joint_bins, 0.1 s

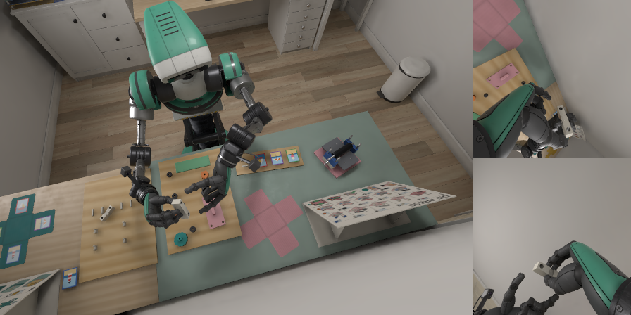R joints 68 17 -17 85 71 -23 55, 702 -88 396, 27 93 27, 88 -35 32, 11, tips 15 33 124, 24 58 125, 6 59 125, -10 43 56, -22 42 51. L joints 104 8 -34 59 68 -82 139, 689 -33 394, 34 -94 -1, -39 -15 91, 58, tips 15 3 124, 15 -96 125, 6 -43 74, -10 -40 66, -21 -39 59. Torso joints 175. Base. Camera 883 60 1021, -43 7 -90, 24 97 -4

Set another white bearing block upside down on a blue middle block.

128 128 128 128 128 128 128 0 128 128 128 128 128 128 128 128 128 128 128 128 128 128 128 127 126 128 129 125 133 131 154 128 128 128 128 128 128 128 128 128 128 128 128 128 128 128 128 128 128 128
